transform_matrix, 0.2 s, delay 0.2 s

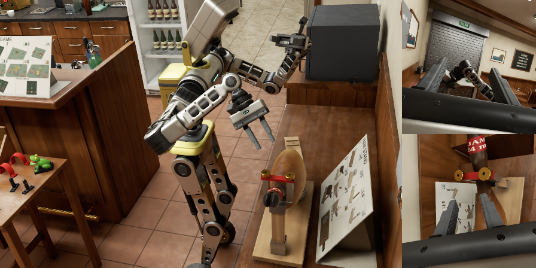R 402 -480 437, 53 -37 -76, -85 -23 -48, 38. L 403 -86 620, -25 -88 40, -96 28 1, 70. Base. Camera 590 -1496 1122, -31 79 -53, 95 29 -11
right matrix: 0.001 -0.846 0.534 0.402 -0.899 -0.234 -0.369 -0.480 0.437 -0.480 -0.761 0.437; gripper: 0.038
left matrix: 0.115 -0.961 -0.253 0.403 0.379 0.278 -0.883 -0.086 0.918 0.005 0.396 0.620; gripper: 0.070
base: 0.000 0.000 0.000

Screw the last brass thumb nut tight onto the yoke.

right matrix: -0.058 -0.782 0.621 0.383 -0.859 -0.278 -0.431 -0.466 0.509 -0.558 -0.655 0.444
left matrix: 0.115 -0.961 -0.252 0.404 0.379 0.277 -0.883 -0.086 0.918 0.006 0.396 0.620
